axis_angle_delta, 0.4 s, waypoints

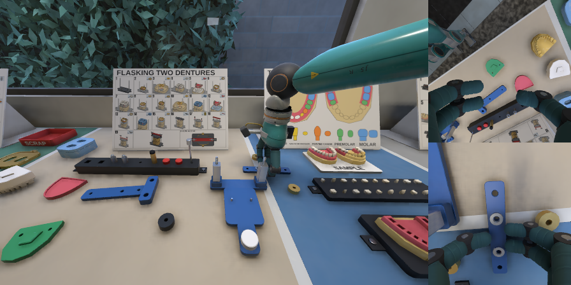R 530 -150 808, 1 0 -100, 100 -5 1, 15, tips 0 -19 131, 12 14 131, -12 14 131. L 331 355 1037, 0 -1 -100, 61 79 -1, 39, tips 0 29 130, 12 -27 130, -12 -27 131. Base. Head 0 28. Camera 199 0 1071, 88 0 -47, 0 -100 0

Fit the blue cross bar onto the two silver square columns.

right position: -0.7 1.6 10.7; rotation: 0.46 0.78 0.43 1.1; gripper: 0.1; thumb: 0.0 1.2 -0.7; index: 0.0 -0.9 -0.4; middle: 0.0 -0.9 -0.4
left position: 0.0 0.0 0.0; gripper: 4.0; thumb: 0.0 0.0 0.0; index: 0.0 0.1 0.0; middle: 0.0 0.1 0.0
